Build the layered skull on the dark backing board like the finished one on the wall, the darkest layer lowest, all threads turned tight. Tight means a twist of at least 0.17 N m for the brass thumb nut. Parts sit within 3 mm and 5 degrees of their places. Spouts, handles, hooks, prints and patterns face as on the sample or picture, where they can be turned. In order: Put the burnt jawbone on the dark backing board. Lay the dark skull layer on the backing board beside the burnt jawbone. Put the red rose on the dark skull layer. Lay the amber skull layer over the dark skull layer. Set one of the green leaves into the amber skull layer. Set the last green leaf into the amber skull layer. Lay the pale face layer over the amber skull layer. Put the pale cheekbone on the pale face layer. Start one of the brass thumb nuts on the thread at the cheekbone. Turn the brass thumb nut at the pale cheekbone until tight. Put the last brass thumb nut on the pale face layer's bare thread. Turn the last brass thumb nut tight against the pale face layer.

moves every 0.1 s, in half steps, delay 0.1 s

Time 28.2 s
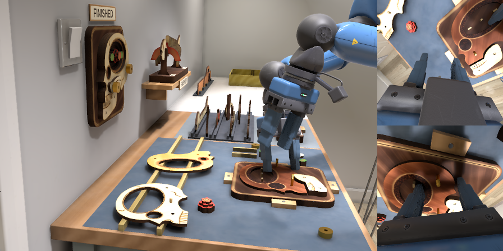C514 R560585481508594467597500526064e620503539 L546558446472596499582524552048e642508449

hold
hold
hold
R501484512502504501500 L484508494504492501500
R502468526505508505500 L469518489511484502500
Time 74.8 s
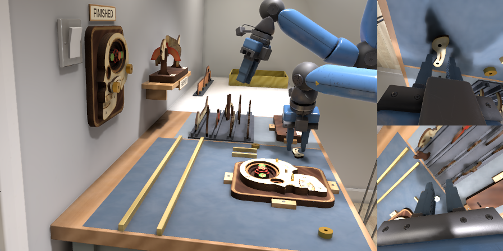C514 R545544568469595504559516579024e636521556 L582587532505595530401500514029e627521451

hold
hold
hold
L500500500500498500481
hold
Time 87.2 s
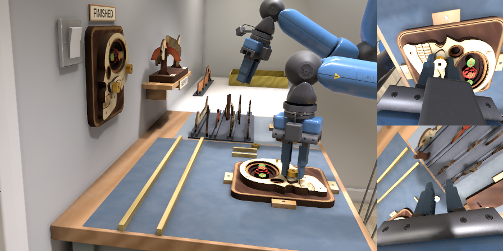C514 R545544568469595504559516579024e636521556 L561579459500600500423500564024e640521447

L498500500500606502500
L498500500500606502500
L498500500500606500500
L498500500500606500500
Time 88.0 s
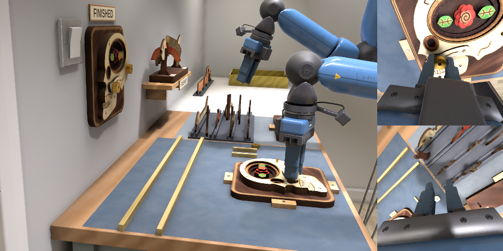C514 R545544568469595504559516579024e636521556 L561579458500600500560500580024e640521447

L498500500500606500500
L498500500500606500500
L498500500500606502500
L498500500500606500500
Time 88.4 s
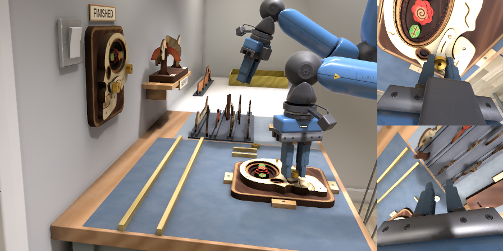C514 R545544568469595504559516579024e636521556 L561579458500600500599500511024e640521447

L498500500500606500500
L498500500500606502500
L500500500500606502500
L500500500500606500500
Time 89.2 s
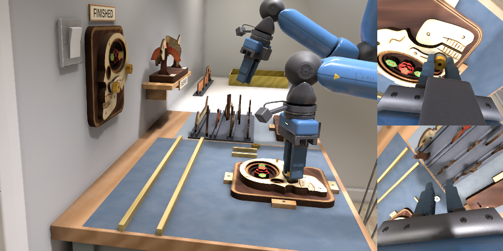C514 R545544568469595504559516579024e636521556 L561579458500600500512500401024e640521447

hold
hold
L500500500500500500510
L500500500500500500507
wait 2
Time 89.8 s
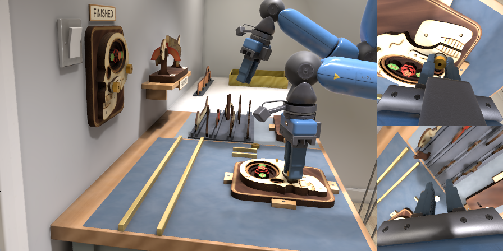C514 R545544568469595504559516579024e636521556 L561579458500600500508500400024e640521447

L500500500500492500500
L500498500500454500500
L500498500500412500500
L500500500500394500500
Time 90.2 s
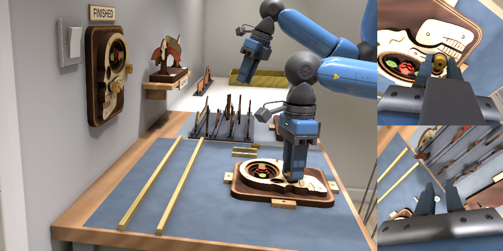C514 R545544568469595504559516579024e636521556 L561579458500600500523500403031e640521447

L500500500500392500500
L500500500500392500500
L500500500500392500500
L500500500500392500500
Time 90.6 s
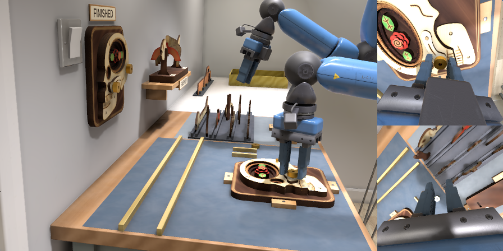C514 R545544568469595504559516579024e636521556 L561579458500600500592500460031e640521447

L502500500500392500500
L502500500500392500500
L500498500500392500500
L500498500500392500500
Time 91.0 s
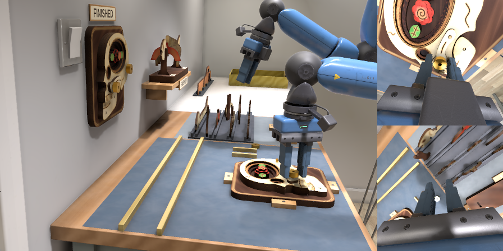C514 R545544568469595504559516579024e636521556 L561579458500600500595500531031e640521447

L500500500500392500500
L500500500500392500500
L500500500500392500500
L500500500502392500500
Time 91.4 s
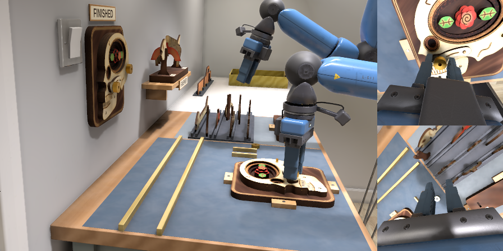C514 R545544568469595504559516579024e636521556 L561579458500600500541500591031e640521447

L500500500502390500500
L500498500500390500500
L500498500500392500500
L500500500500392500500
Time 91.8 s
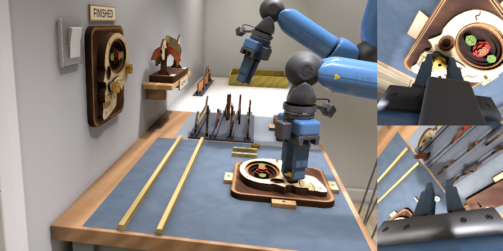C514 R545544568469595504559516579024e636521556 L561579458500600500460500591031e640521447

L500500500500392500500
L500500500500392500500
L500500500500392500500
L500500500500392500500
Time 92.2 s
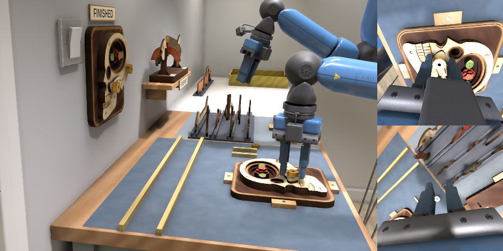C514 R545544568469595504559516579024e636521556 L561579458500600500405500532031e640521447

L500498500500392500500
L502498500502392500500
L500500500502392500500
L500500500500390500500
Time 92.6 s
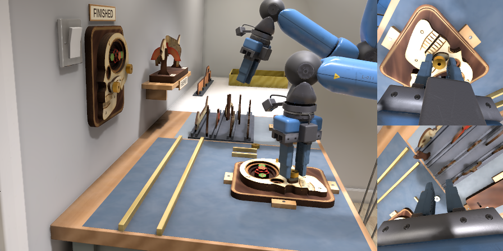C514 R545544568469595504559516579024e636521556 L561579458500600500413500451031e640521447

L500500502500398500500
L502500501500438500500
hold
L500498500500498500500
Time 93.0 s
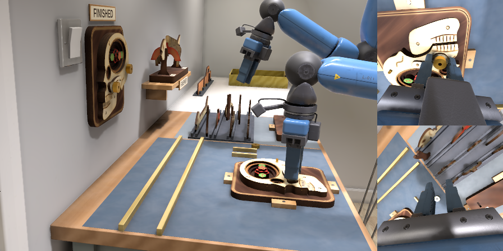C514 R545544568469595504559516579024e636521556 L561579459500600501463500407031e640521447

hold
hold
hold
L500500500500500500489
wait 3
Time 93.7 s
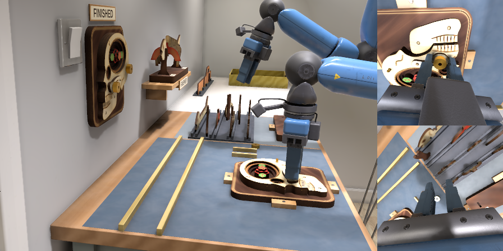C514 R545544568469595504559516579024e636521556 L561579459500600501464500407031e640521447

hold
L500500500
L500500500500524500500
L500500500500568500500
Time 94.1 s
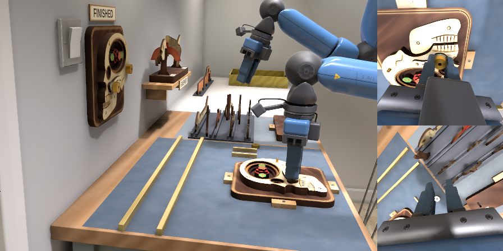C514 R545544568469595504559516579024e636521556 L561579459500600500462500408023e640521447

L500500500500598500500
L500500500500608500500
L500500500500610500500
L500500500500608500500
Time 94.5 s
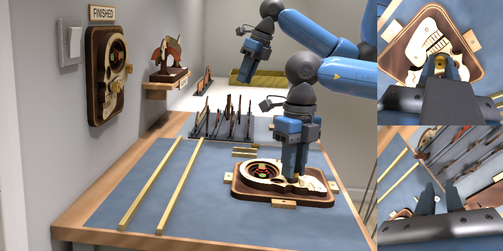C514 R545544568469595504559516579024e636521556 L561579459500600500410500457023e640521447

L500500500500608500500
L500500498500608502500
L500500498500608502500
L498500499500608500500
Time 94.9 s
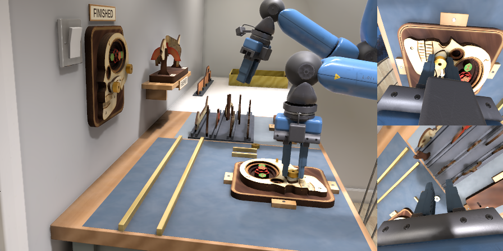C514 R545544568469595504559516579024e636521556 L561579459500600501408500538023e640521447

L498500500500608500500
L498500500500610502500
L498500500500608502500
L498500500500608500500
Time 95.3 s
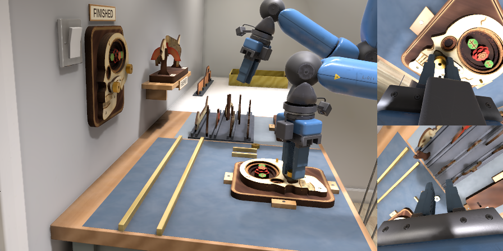C514 R545544568469595504559516579024e636521556 L561579459500600501466500594023e640521447

L498500500500610500500
L498500500500610502500
L498500500500608502500
L498500500500608502500
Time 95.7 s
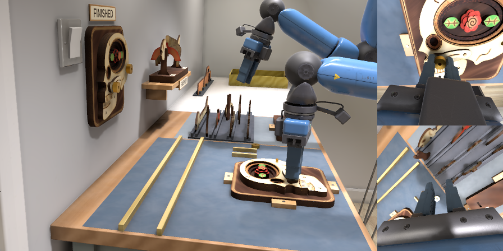C514 R545544568469595504559516579024e636521556 L561579458500600500547500588023e640521447

L498500500500608502500
L498500500500608500500
L498500500500608500500
L498500500500610502500
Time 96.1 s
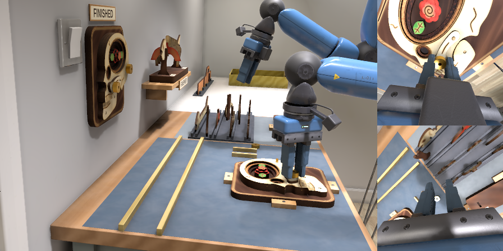C514 R545544568469595504559516579024e636521556 L561579458501600500597499525023e640521447

L498500500500610502500
L498500500500608500500
L500500500500608500500
L500500500500608502500
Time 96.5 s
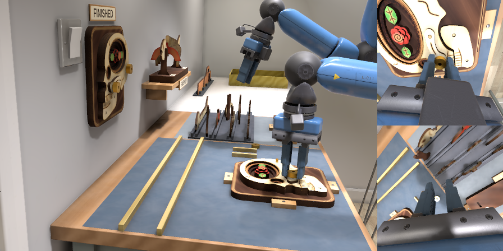C514 R545544568469595504559516579024e636521556 L561579458500600500583500445023e640521447

L500500500500608500500
L500500500500610500500
L500500500502584500500
L500500500500538500500
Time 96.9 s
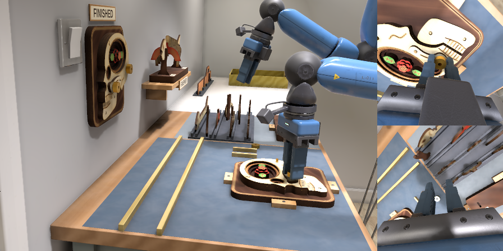C514 R545544568469595504559516579024e636521556 L561579458500600500517500401023e640521447

hold
hold
L500500500500500500508
hold
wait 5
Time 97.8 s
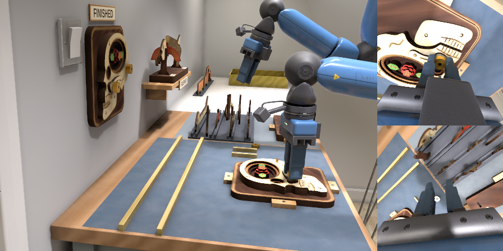C514 R545544568469595504559516579024e636521556 L561579458500600500508500400023e640521447

hold
L500500500500492500500
L500500500500454500500
L500500500500414500500
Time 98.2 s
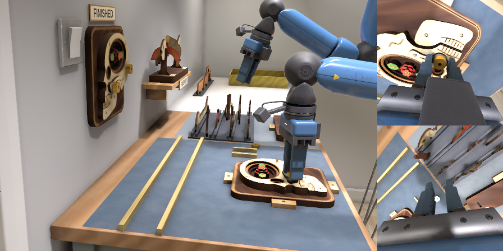C514 R545544568469595504559516579024e636521556 L561579458500600500516500401031e640521447

L500500500500396500500
L500500500500392500500
L500500500500390500500
L500500500500390500500
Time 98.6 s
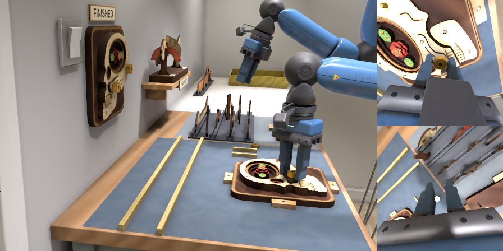C514 R545544568469595504559516579024e636521556 L561579458500600500575500433031e640521447

L502498500500392500500
L502498500500392500500
L500500500500392500500
L500500500500392500500
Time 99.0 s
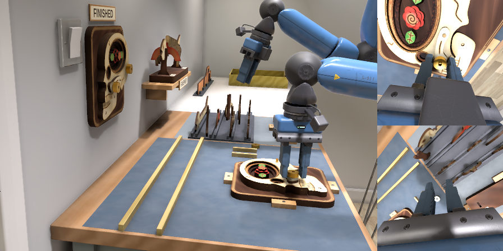C514 R545544568469595504559516579024e636521556 L561579458500600500599500511031e640521447

L500500500500392500500
L500500500500392500500
L500500500500392500500
L500498500500392500500
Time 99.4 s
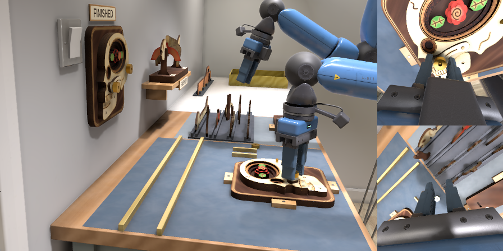C514 R545544568469595504559516579024e636521556 L561579458500600500550500587031e640521447

L500498500502392500500
L500500500502392500500
L500500500500392500500
L500500500500392500500
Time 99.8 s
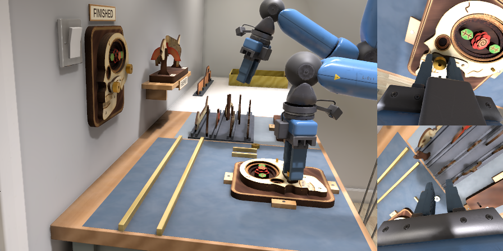C514 R545544568469595504559516579024e636521556 L561579458500600501480499598031e640521447

L500500500500392500500
L502500500500390500500
L500498502500390500500
L500500502500392500500
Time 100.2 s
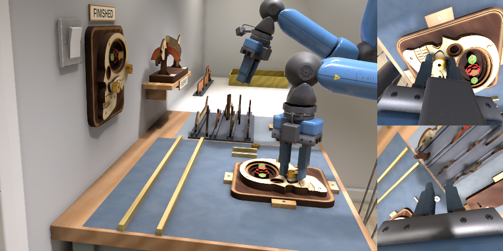C514 R545544568469595504559516579024e636521556 L561579458500600500409500541031e640521447

L500500500500392500500
L500500500502392500500
L500498500502392500500
L500500500500392500500
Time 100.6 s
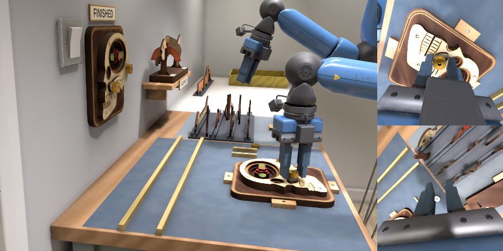C514 R545544568469595504559516579024e636521556 L561579459500600500405500470031e640521447

L500500500500392500500
L502500500500398500500
L502498500500436500500
L500498500
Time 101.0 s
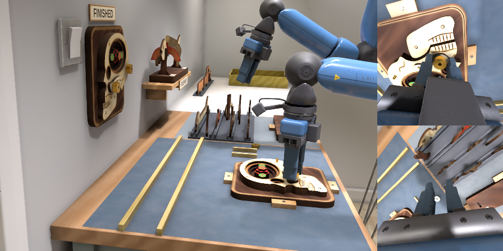C514 R545544568469595504559516579024e636521556 L561579459500600500456500410031e640521447

hold
hold
L500500500500500500489
hold
hold
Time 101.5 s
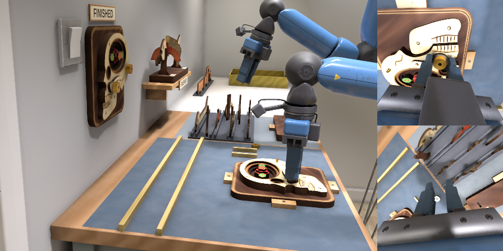C514 R545544568469595504559516579024e636521556 L561579459500600500465500406031e640521447

hold
hold
hold
L500500500500526500500
L500500500500570500500
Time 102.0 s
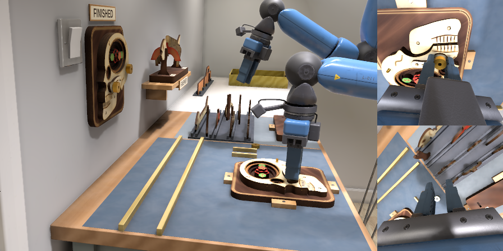C514 R545544568469595504559516579024e636521556 L561579459500600500465500407024e640521447

L500500500500598500500
L500500500500606500500
L500500500500608500500
L500500500500608500500
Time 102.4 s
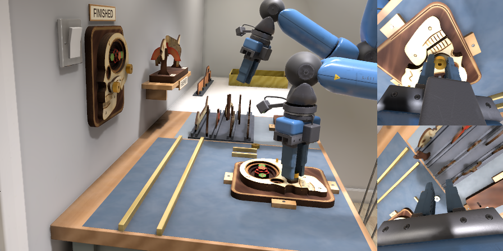C514 R545544568469595504559516579024e636521556 L561579459500600500415500448024e640521447

L500500498500608500500
L500500498500610500500
L500500498500608502500
L498500499500608502500
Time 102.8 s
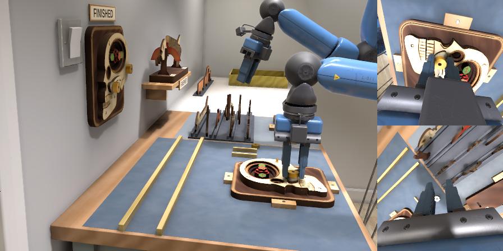C514 R545544568469595504559516579024e636521556 L561579459500600500404500528024e640521447

L498500500500608500500
L498500500500610500500
L498500500500610502500
L498500500500608502500
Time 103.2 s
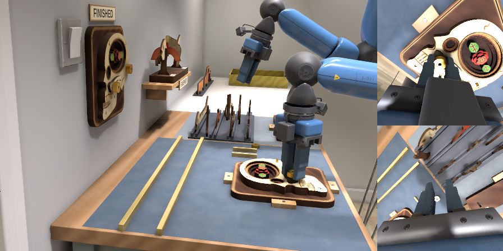C514 R545544568469595504559516579024e636521556 L561579459501600500457500590024e640521447

L498500500500608502500
L498500500500608502500
L498500500500608500500
L498500500500610500500
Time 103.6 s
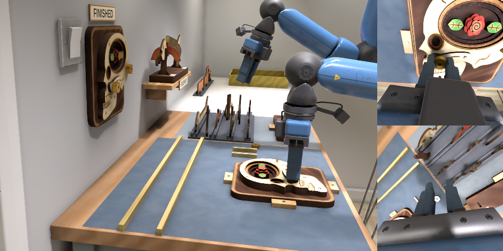C514 R545544568469595504559516579024e636521556 L561579458500600500547500588024e640521447

L498500500500610502500
L498500500500608502500
L498500500500608500500
L498500500500608500500
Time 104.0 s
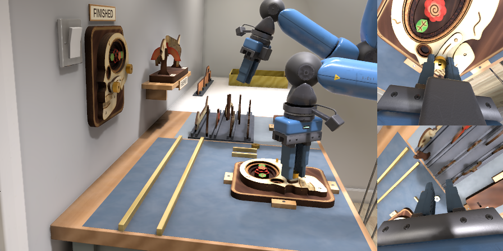C514 R545544568469595504559516579024e636521556 L561579458500600500594500534024e640521447

L498500500500608502500
L498500500500608502500
L498500500500608500500
L500500500500610500500
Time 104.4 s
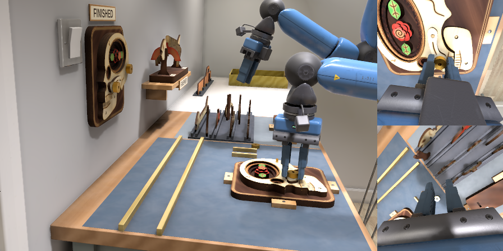C514 R545544568469595504559516579024e636521556 L561579458500600500583500445024e640521447

L500500500500610502500
L500500500500608500500
L500500500500582500500
L500500500500538500500
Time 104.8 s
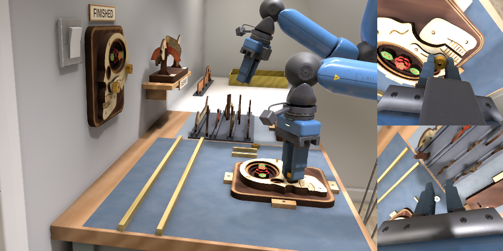C514 R545544568469595504559516579024e636521556 L561579458500600500525500403024e640521447

L500500500500510500500
hold
hold
L500500500500500500510
L500500500500500500507
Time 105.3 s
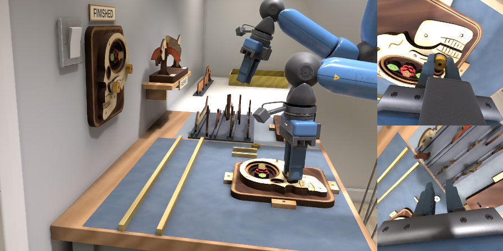C514 R545544568469595504559516579024e636521556 L561579458500600500508500400024e640521447

hold
hold
L500500500500474500500
L500500500500430500500
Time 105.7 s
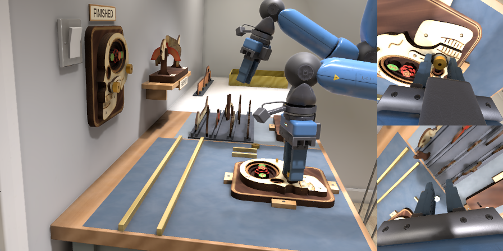C514 R545544568469595504559516579024e636521556 L561580458500600500508500400034e640521447

L500500500500402500500
L500500500500394500500
L500500500500392500500
L500500500500390500500
